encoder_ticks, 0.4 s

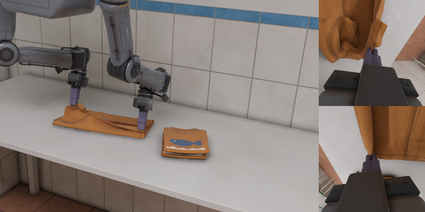R joints 11 -6 -3 59 -71 -103 -34, 326 -138 845, -39 -16 -91, 84 35 -42, 4. L joints -13 6 -23 99 56 -112 -100, 233 164 901, -39 -16 -91, -84 -35 42, 3. Torso joints 644. Base. Camera -864 -1082 1552, 75 54 -37, 60 -80 4
2171,1981,2014,2720,1237,875,1664,4,1900,2114,1785,3175,2681,776,910,3,644,0,0,2048

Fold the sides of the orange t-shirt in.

2254,1980,1985,2578,1305,884,1634,0,1984,2068,1866,3031,2638,753,855,0,644,0,0,2048
